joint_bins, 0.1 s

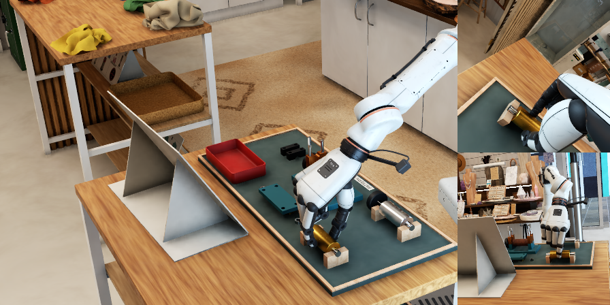R joints -37 19 84 -38 52 14, 643 369 53, 4 -12 -99, 95 32 0, 17, tips 22 39 177, 22 91 178, 10 64 89, -14 61 79, -31 59 72. Torso joints 334. Camera 970 1722 994, -9 -88 -46, -99 14 -8

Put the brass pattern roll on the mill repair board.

128 127 128 128 129 127 34 128 128 128 128 128 128 128 128 128 128 128 128 128 128 128 128
